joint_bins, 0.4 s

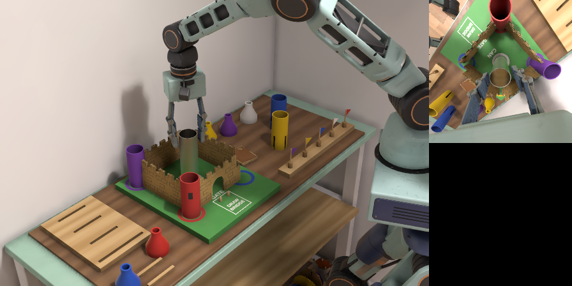R joints -22 44 -37 89 29 58 30, 576 -30 169, -1 0 -100, 81 59 -1, 59. Torso joints 359. Base. Camera 96 1203 986, 26 -80 -54, -95 -30 -2

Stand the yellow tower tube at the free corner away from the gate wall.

127 123 126 127 125 134 130 123 128 128 128 128
